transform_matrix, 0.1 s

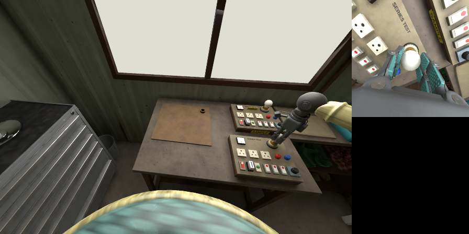R 637 -459 125, 1 0 -100, 72 -69 1, 41. Base. Camera 130 13 691, 70 12 -71, 17 -99 0
matrix: 0.690 0.724 0.006 0.637 0.724 -0.690 -0.002 -0.459 0.002 0.006 -1.000 0.125; gripper: 0.041
base: 0.000 0.000 0.000

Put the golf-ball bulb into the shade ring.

matrix: 0.933 0.360 0.003 0.637 0.360 -0.933 0.000 -0.459 0.003 0.001 -1.000 0.123; gripper: 0.038
